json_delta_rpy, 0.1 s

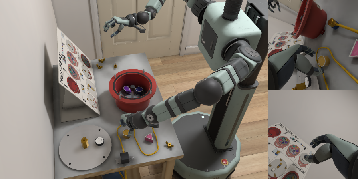R 551 -251 257, 77 29 -57, 59 4 81, 35, tips 13 15 105, 20 63 105, 5 63 106, -8 34 55. L 555 213 51, 24 4 -97, -13 99 0, 53, tips 12 -7 104, 20 -72 105, 6 -72 105, -8 -34 55. Base. Camera 677 952 1101, -14 -67 -73, -98 21 0

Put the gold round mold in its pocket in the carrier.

{"left": {"position": {"x": -0.3, "y": -1.0, "z": -7.8}, "grip": 0.59, "thumb": {"thumb_x": -0.1, "thumb_y": -4.3, "thumb_z": 0.0}, "index": {"index_x": 0.0, "index_y": 3.7, "index_z": 0.0}, "middle": {"middle_x": 0.0, "middle_y": 4.1, "middle_z": 0.0}}}
